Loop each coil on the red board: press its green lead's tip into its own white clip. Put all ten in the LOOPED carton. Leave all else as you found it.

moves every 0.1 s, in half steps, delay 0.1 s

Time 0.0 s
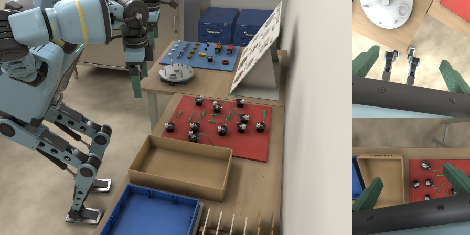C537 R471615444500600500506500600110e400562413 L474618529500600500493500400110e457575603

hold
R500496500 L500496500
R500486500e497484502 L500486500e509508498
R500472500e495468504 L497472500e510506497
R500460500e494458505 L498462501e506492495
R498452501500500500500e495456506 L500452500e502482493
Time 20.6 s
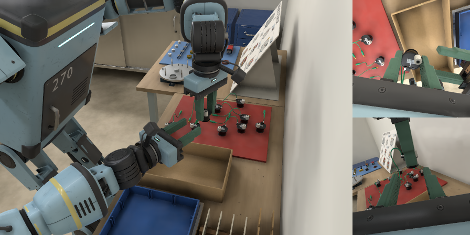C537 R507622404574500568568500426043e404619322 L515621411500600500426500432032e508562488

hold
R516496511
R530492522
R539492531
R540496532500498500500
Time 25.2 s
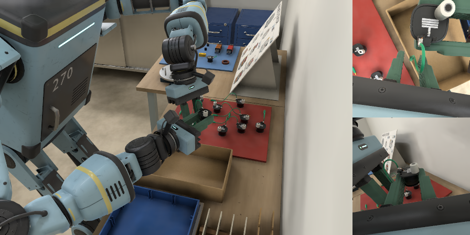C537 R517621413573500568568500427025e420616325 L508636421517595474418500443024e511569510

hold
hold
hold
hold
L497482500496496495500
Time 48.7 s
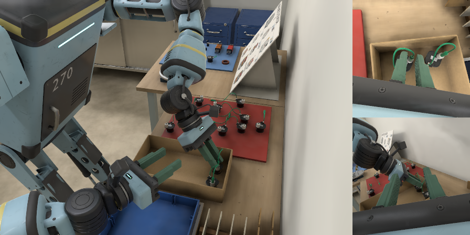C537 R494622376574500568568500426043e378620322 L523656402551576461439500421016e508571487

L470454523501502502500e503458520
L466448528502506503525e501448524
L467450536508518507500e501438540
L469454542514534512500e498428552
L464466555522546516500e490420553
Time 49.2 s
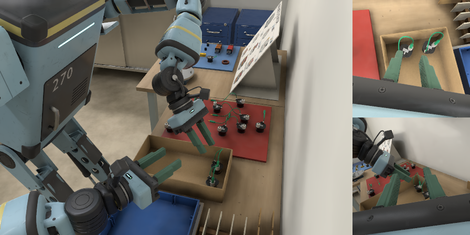C537 R494622376574500568568500426043e378620322 L515644410544580459432501427041e508556496

L457478566529552515500e487424548
L452492572531554511500e493458550
L450506579535556509500e503494556
Re500502500 L450508582536558508500e500492546
L448508580536558508500
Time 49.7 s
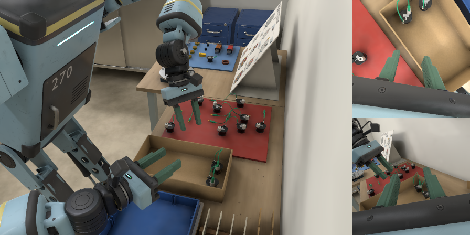C537 R494622376574500568568500426043e378620322 L502641431514595471403507475041e507546510

L447508579535556509500
L450510579535554509500e499500521
L457524571530550507500e507520515
L467536558526540505500e510528500
L477542536517524502500e514536495
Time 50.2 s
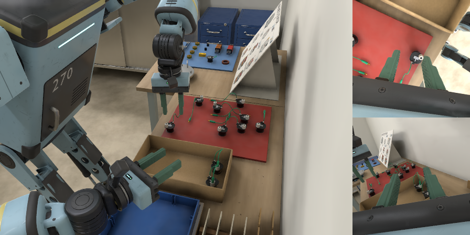C537 R494622376574500568568500426043e378620321 L490645451500600496403501524041e507547514

Re499502498 L488542517508512501500e514548499
L496526505e510536503
Le502508499
hold
hold
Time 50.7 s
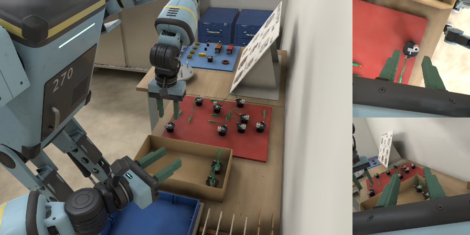C537 R494622376574500568568500426043e378620322 L488651453500600500404500529041e509553514

L500512500
L500522503
L500528503e506528498
L501528502e507534502
L500528500e506536505
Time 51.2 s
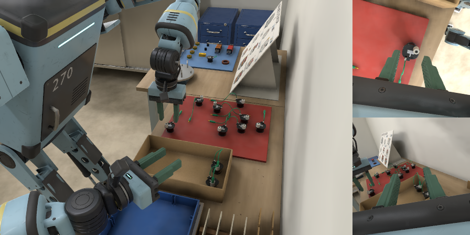C537 R494622376574500568568500426043e378620322 L488656453500600500404500529041e510559514

L500526500e504532502
L500528500e503528498
L500526500500500500460
L500514500
hold
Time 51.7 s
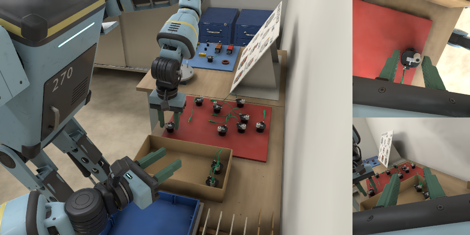C537 R494622376574500568568500426043e378620322 L488663453500600500404500529033e511565514

hold
L500500500
L500484500
L500462500
L500434500
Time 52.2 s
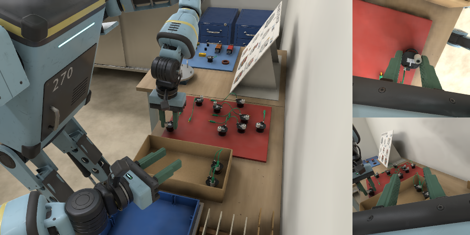C537 R494622376574500568568500426043e378620322 L488659453500600500404500529032e511562515

L502412499
L507404490500494500500e484436512
L516408475501482502500
L529424452501466502500
R501502502 L541442433500452500500
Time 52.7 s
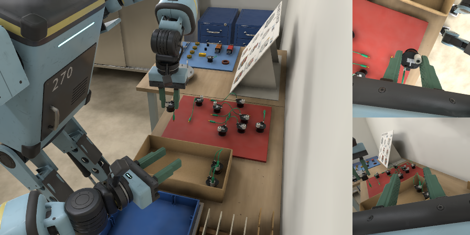C537 R494622376574500568568500426043e378620322 L493634446500600500401500510032e507548516

R508500517 L552456420500444500500
R518498537 L555466414500440500500e496490430
R530498562e552506498 L555470414500438500500e493490425
R540498581e570506496 L555470414499438498500e491494426
R542500591500498500500e583500496 L550476421499442498500e489502430
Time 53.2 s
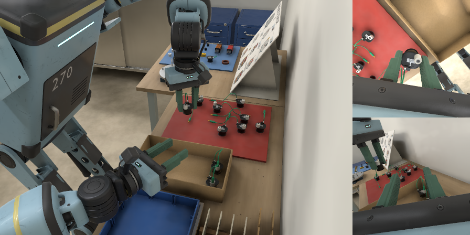C537 R501622391574500568568500426043e388622322 L507625422499600501411500455032e506546498

R542494587 L546472429499450498500e488500436
R533498568 L534482446499462498500
R522498548 L525488463499472498500
R510502525 L511494481
L504496495500496500500
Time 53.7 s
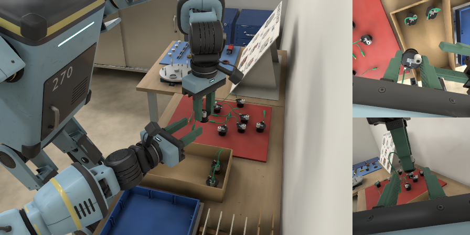C537 R508621404573500568568500427043e405619322 L514621411500600500426500433032e503547486

R500500500
hold
R500500500
hold
R501500502
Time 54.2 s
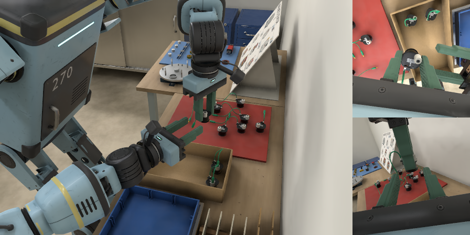C537 R508621404573500568568500427043e406618322 L514621411500600500426500432032e503547485

R511500511499502498500
R524500522499504498500
R533502530
R534502532
R528500526
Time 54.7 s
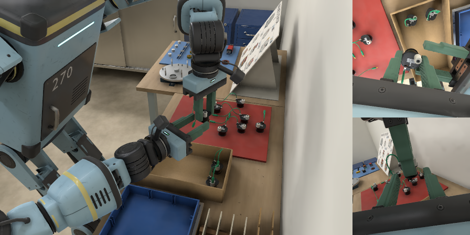C537 R515622411574500567567499426043e415616324 L514621411500600500426500432032e503547486

R519500518
R509502508
hold
R500500500
R500500500500500500460
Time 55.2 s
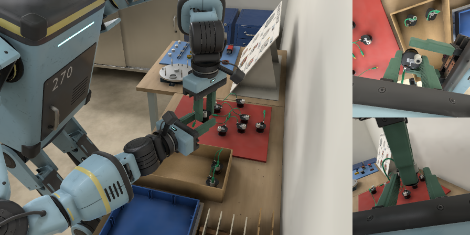C537 R517622413574500567567499426043e419616325 L514621411500600500426500432032e503547486

R500500500500500500460
R500500500500500500461
hold
hold
hold
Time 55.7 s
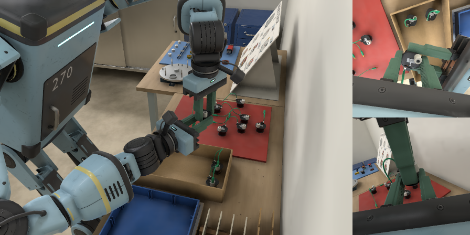C537 R517622413574500567567499426025e419616325 L514621411500600500426500432032e503547486

hold
hold
L500500500500500500513
hold
hold
hold
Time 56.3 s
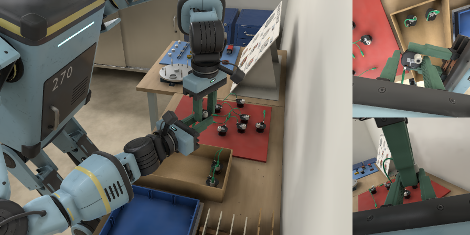C537 R517622413574500567567499426025e419616325 L514621411500600500426500432045e503547486

L498492501
L495474504
L488466514495502496500
L476474528490506493500
L468490540485510487500e499462564
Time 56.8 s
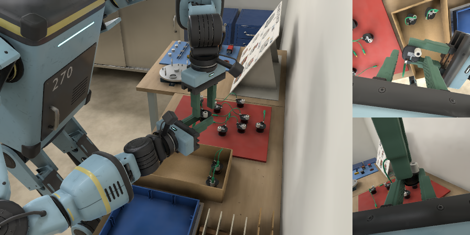C537 R517622413574500567567499426025e419616325 L512616413502600498425500433045e503542492

L463504547479512483500e497464578
L469524542479514483481e501484567
L486548524482512486500e507506542
L497558510484510489500e510520520
L502556503490508493500e512526509
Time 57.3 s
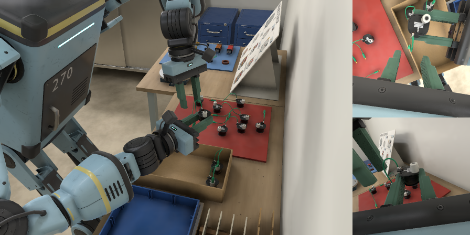C537 R517622413574500567567499426025e420615324 L506624423515596478418500443026e504540506

L503536500494504495500e507516502
L502514499496502498500
hold
hold
L500500500
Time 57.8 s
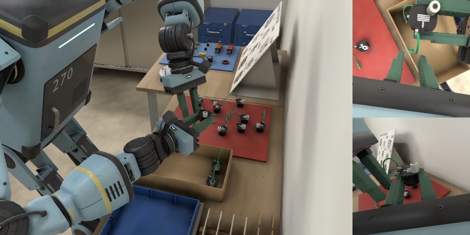C537 R517621413574500567567499426025e420615324 L506629423517595474417499444026e505542506

L502506499
L505514496502500499500
L508520494
L506520495
L505520496
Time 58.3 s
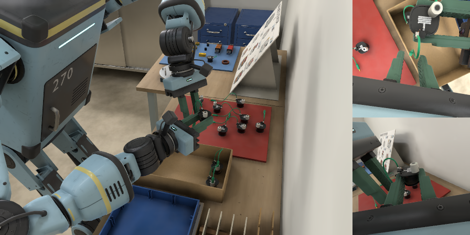C537 R517622413574500567567499426025e420615324 L507632422517595475417500444026e506544504

L504518495
L504514495
L500508497
hold
hold
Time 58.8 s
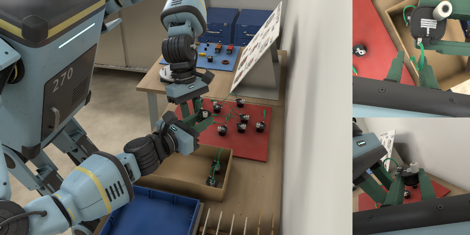C537 R517622413574500567567499426025e420615324 L508635421517595475417500444026e507546503

L500500500500500500474
hold
hold
hold
hold
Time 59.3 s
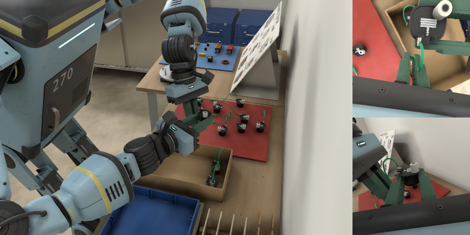C537 R517622413574500567567499426025e420615324 L508635421517595475417500444006e507546503

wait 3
L499480498496494495500
L498460497494488492500e488466504
L495438496489482489500e482452509
L492422493486478485500e479448511
L494414492483476485500e475448510
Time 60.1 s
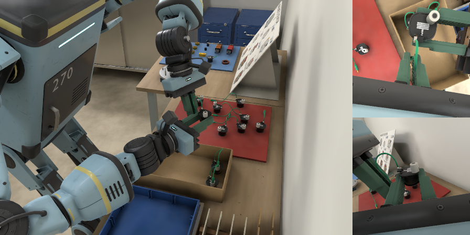C537 R517622413574500567567499426025e420616324 L507625421526592471423502436006e503537505

L496414488483476485500e471448502
L507432477485476484500
L522454463486476485500
L534478456489480489500
L536494455490486490500
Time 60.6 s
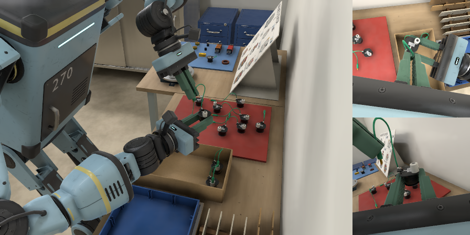C537 R517622413574500567567499426025e420615324 L511607413547582467441501419006e498530500

L526508468492490493500
L514516482495494496500
hold
L502504499
hold
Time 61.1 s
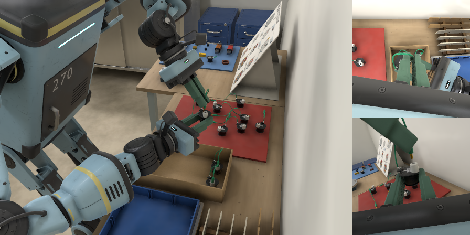C537 R517622413574500567567499426025e420615324 L515609408552579466445500416006e499532495

hold
L501506502502500499500
L502512503502500496500
L501512502e498498494
L500512500
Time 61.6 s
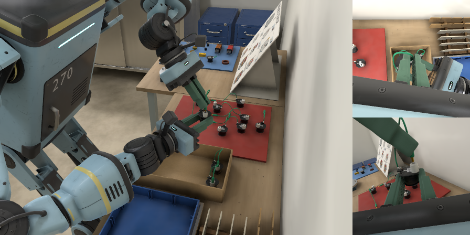C537 R517622413574500567567499426025e420615324 L515611408553578467445501416006e499533494

L500520500
L500530503
L500536503501500502500
L500538503
L500532503
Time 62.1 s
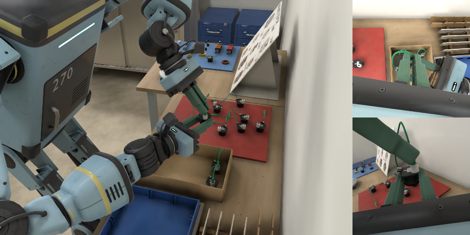C537 R517624413574502567567501426025e420616324 L515616408554577465445501416006e500535493

L500526503
L500514503
L500502503e496494498
R500486500499500496500 L500492503e494488502
L500486503
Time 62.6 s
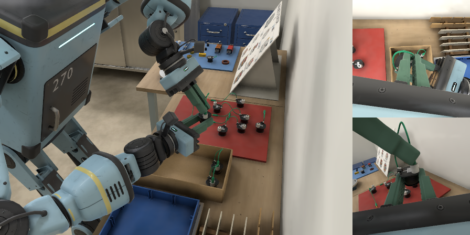C537 R517622413574500567567500426025e420615324 L515613408554577466445501416006e499534493

R500500500 L500490503
hold
hold
hold
R499506498501500502518
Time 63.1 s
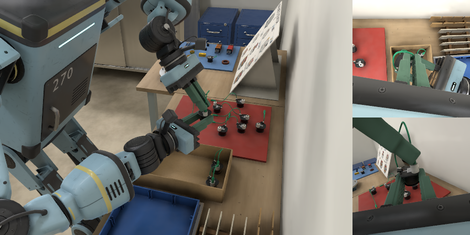C537 R517621413574500567567499426025e420615324 L515613408553578467445501416006e499533494

hold
hold
L500498500
R498502497
R485502487
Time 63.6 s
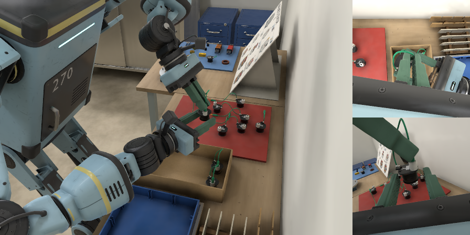C537 R517622413574500567567499426043e419616324 L515612408553578467445501416006e499533494

R471500472
R455502451
R444500434 L498502497
R445502422 L494510489
R451502414 L489518483500502500500
